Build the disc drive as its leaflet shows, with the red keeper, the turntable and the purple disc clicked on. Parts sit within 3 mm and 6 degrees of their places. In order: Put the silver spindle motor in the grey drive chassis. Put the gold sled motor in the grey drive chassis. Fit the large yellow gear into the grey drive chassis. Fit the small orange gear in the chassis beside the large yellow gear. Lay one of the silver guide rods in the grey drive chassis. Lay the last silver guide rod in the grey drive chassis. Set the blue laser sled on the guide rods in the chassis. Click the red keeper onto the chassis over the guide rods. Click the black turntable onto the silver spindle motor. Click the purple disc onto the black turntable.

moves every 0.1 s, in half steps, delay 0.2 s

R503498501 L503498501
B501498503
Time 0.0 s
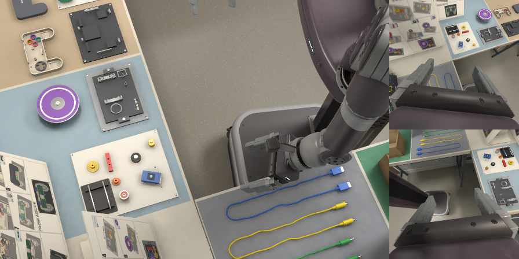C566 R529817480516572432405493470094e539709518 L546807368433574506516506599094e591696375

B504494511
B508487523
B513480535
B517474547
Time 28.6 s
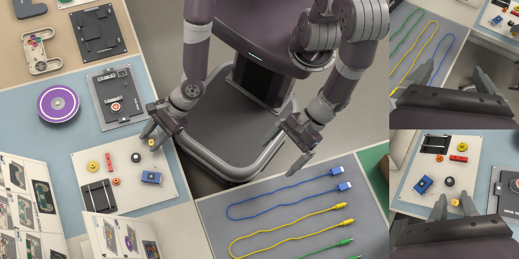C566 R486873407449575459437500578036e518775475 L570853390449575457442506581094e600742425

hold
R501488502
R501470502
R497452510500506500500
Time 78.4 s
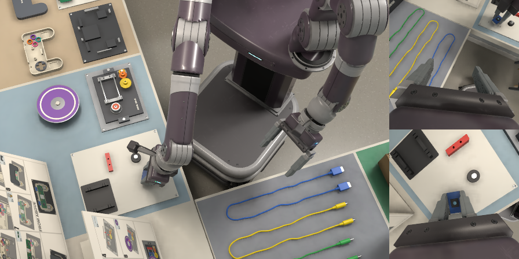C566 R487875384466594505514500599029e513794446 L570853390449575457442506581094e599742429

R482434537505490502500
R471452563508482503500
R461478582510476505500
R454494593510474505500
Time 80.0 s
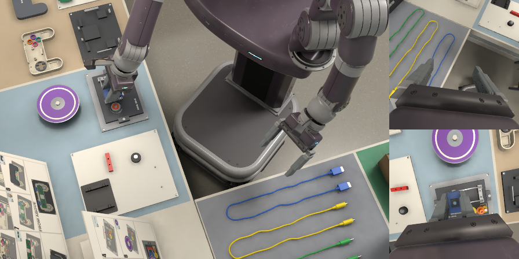C566 R456863444467594490469499595029e501757489 L570853390449574457442506581094e600742428

R497522508498500501500
R501512502
hold
hold
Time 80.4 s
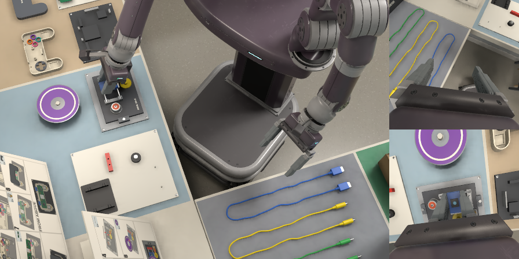C566 R454868448468594489468500595029e499760490 L570853390449575457442506581094e599742428

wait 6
R500500500
hold
hold
hold
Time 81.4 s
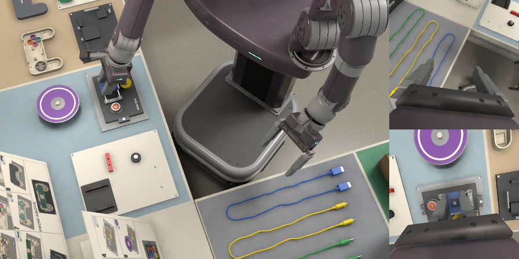C566 R454868448468594489468500595029e499760489 L570853390449575457442506581094e599742428

R503502503
R504506505
R504508505e496504495
R501510504e493504492
R501510502e495506493
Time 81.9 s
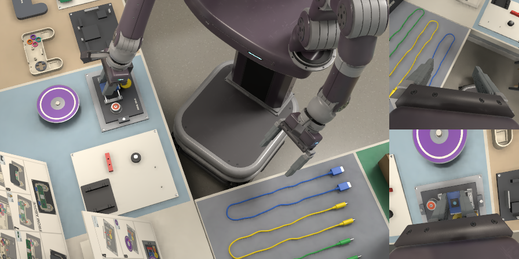C566 R455870448468594489468500595029e499760489 L570853390449575457442506581094e600742428

R501508502e497508497
R501504502500498500500
hold
hold
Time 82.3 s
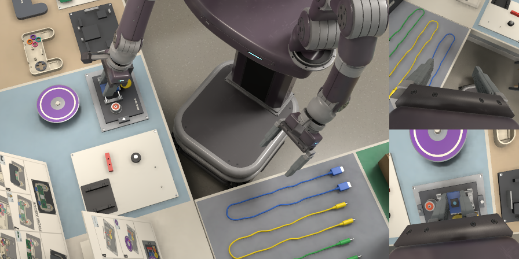C566 R455871448468594489468500595029e498761488 L570853390449575457442506581094e600742428

R501502502500500500510
R501502502500500500507
hold
hold
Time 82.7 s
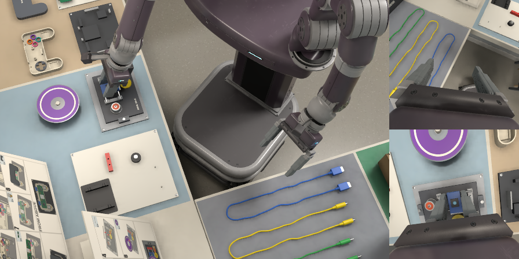C566 R455872449468594489468500595036e498761488 L570853390449575457442506581094e600742428

R501494502
R501482502
R500466500
R501458491499490503500e503464501 Le501500502
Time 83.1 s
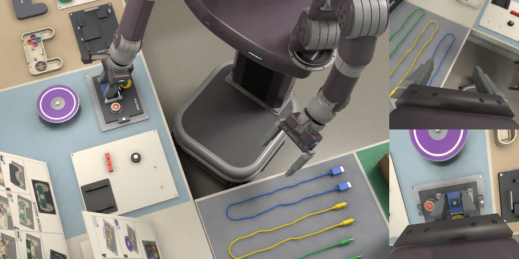C566 R455870449468594489468500595036e499760489 L570853390449575457442506581094e599742428

R501458480496480506500
R501472470495472508500
R501486465495466508500
R503494463495464508500
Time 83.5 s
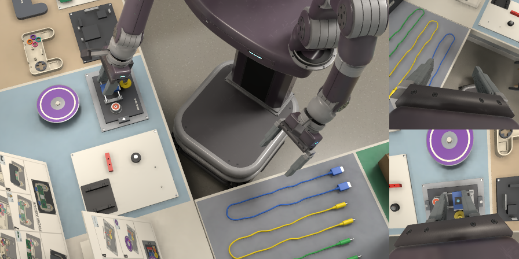C566 R455863445466592483456501590036e500754489 L570853390449575457442506581094e600742428

R502498461492464507500
R502498461491464505500
R502496461491464504500
R502498461491464504500
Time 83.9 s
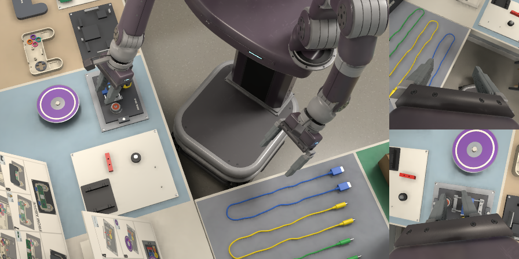C566 R456862436468590470435502576036e499755488 L570853390449575457442506581094e599742428

R502498461491464504500
R502496461492464501500
R504496460492464501500
R504498460494464500500
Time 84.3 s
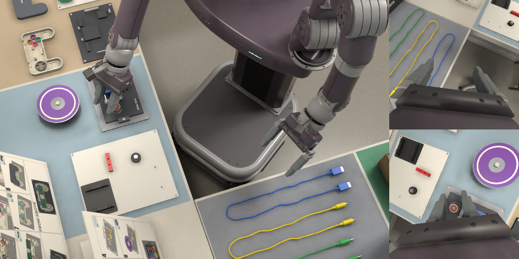C566 R456862428476587457417504556036e494754484 L570853390449574457442506581094e599742428

R502498461496462500500
R503498463496462500500
R503498463496462500500
R503498464498464501500
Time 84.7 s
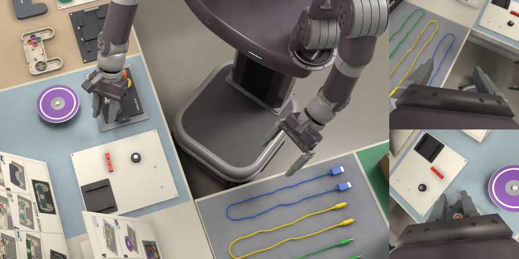C566 R456862419488585449405506532036e487754477 L570853390449575457442506581094e599742428

R503498464501464502500
R503496464501464504500
R504498466504462505500
R503498469504462505500
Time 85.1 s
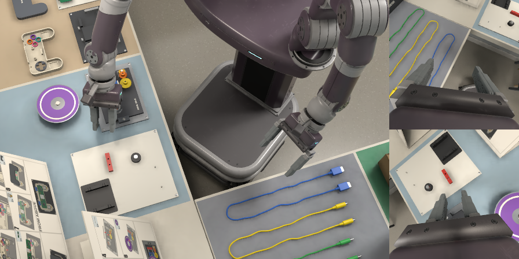C566 R457862411501585448400505506036e482756472 L570853390449575457442506581094e600742428

R503500469505464507500
R503508473505468507500
R502516478505474507500
R501520487503484503500
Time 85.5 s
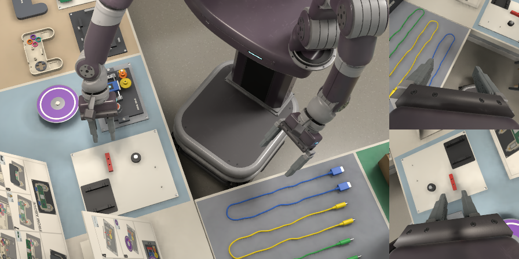C566 R458863404510588453402501480036e480760468 L570853390449575457442506581094e600742428

R500518496
hold
hold
R501498502
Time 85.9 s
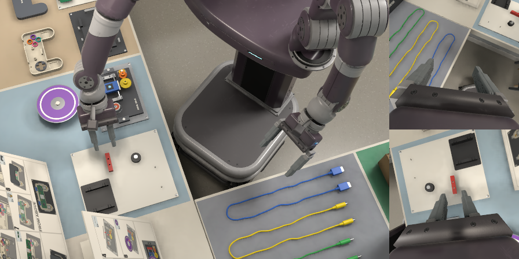C566 R458867402513588455404500473036e479763465 L570853390449575457442506581094e600742428

hold
hold
R504502488500500500492 Le499506513
R508508471
R512514454
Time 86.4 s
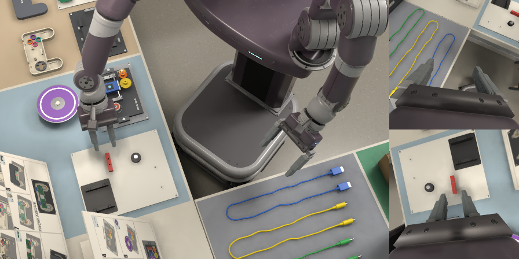C566 R458867401513588455404500473028e479764465 L570853390449574457442506581094e599742429

R514516447
R511526461
R507528478
R502526493
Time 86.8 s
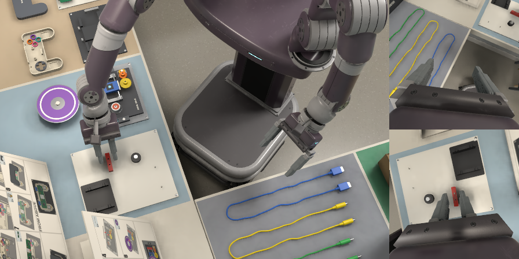C566 R461871392513589455404500473028e481771459 L570853390449575457442506581094e599742430

R502518499
R501510502
hold
hold
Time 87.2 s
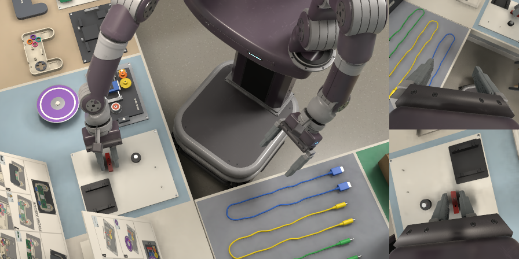C566 R461876391513588455404500473028e480775458 L570853390449575457442506581094e599742430

hold
R501498502498500501472
hold
R501498502500500500500
hold
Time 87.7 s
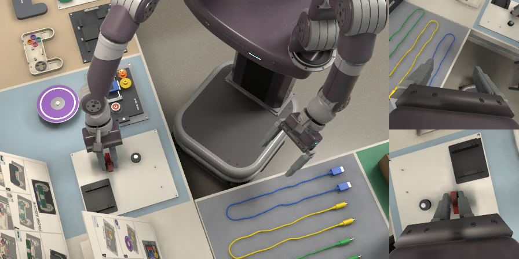C566 R461876391512588454404500473011e480775458 L570853390449575457442506581094e599742430

R501486502
R501468502
R498448507500504500500
R498436518502510499500
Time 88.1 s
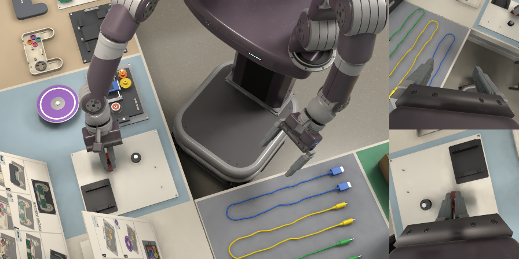C566 R461873390512588455404500474011e481773458 L570853390449575457442506581094e599742430

R497444531503520497500
R496466545505528496500
R492488552506534493500
R491496555507538495500
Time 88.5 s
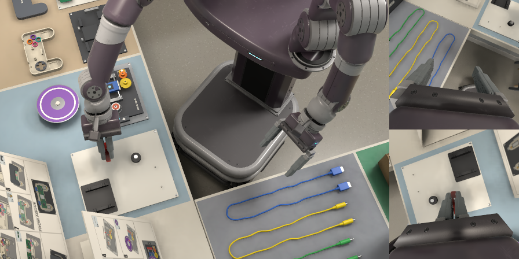C566 R460863396508589455401502486011e483762464 L570853390449575457442506581094e599742430

R493500554507538495500
R494500556505538496500
R494500556504538499500
R493500559504538499500
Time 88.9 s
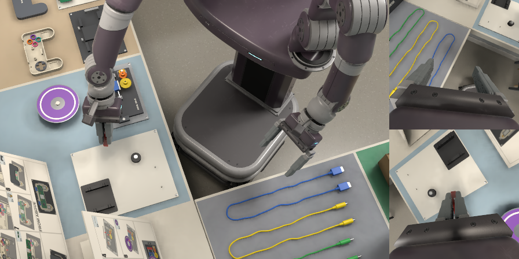C566 R458862407499590457401506513011e484756468 L570853390449575457442506581094e599742430

R493500559504538499500
R493500559504538499500
R495500558504538500500
R495500558503536501500
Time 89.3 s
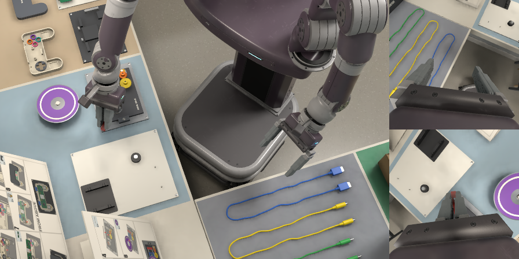C566 R456862418489591461409506540011e486752473 L570853390449575457442506581094e599742430

R495500560501536502500
R494500562501538502500
R494502562503538503500
R494502562501538504500
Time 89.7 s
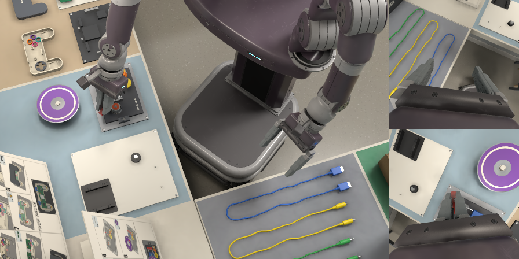C566 R455862430478591466422505563011e490750479 L570853390449575457442506581094e599742430

R494502562502538506500
R495500564500538506500
R495498564500538506500
R495498564500536506500
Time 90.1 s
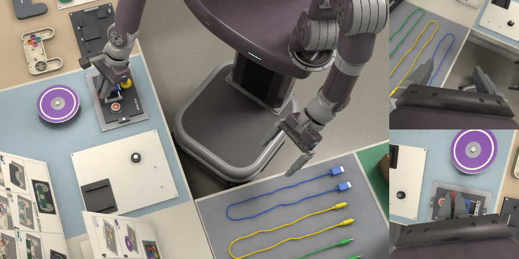C566 R453862443467591474442502582011e495750486 L570853390449575457442506581094e599742430

R495504560500534506500
R496514551500530506500
R497520536500522504500
R498520518
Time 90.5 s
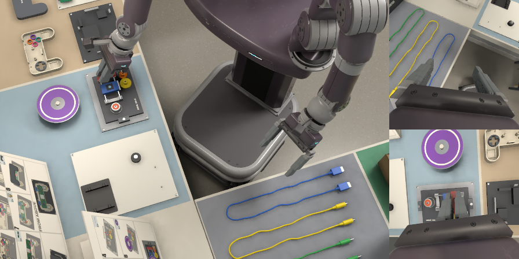C566 R452864455457589483464501593011e499752492 L570853390449575457442506581094e599742430

R500516506
hold
hold
hold
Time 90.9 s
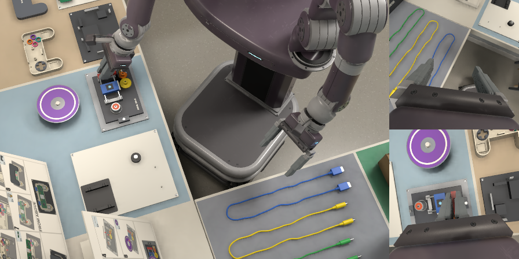C566 R452867458456588485468500595011e500755493 L570853390449575457442506581094e599742430

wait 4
R498502501501502502500
R496506500
R497510499
R498512501
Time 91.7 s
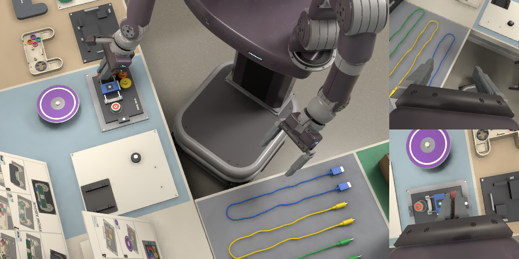C566 R452868457455588486469500595011e499756492 L570853390449575457442506581094e599742430

R501510502
R501508502
hold
hold
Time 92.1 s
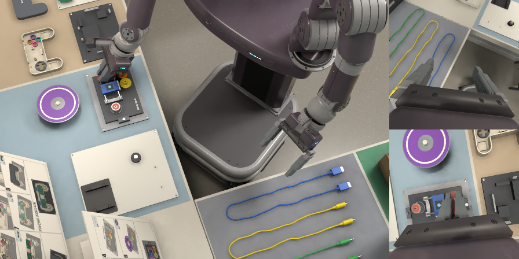C566 R451870457455588485469500595011e499758492 L570853390449575457442506581094e599742430

hold
R501510502
R501518502
R501522502
R501526502
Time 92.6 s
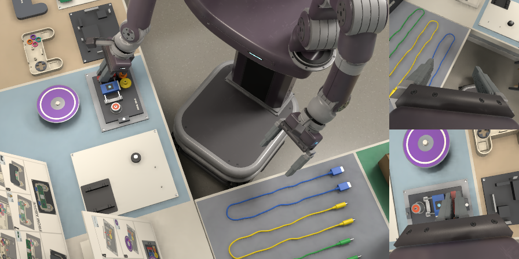C566 R451870457454588485469500595011e499759492 L571853390449574457442506581094e599742430

R501526502
hold
hold
R501518502
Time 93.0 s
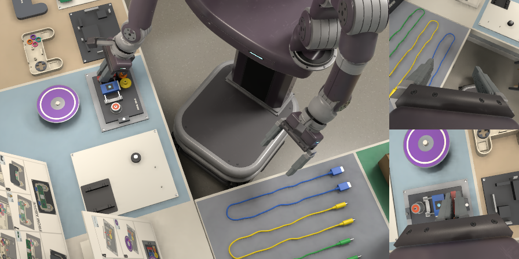C566 R451870457454587485469500595011e499759492 L571853391449574457442506581094e599742430

R501510502
R501502502
R501496502
R500494500
hold
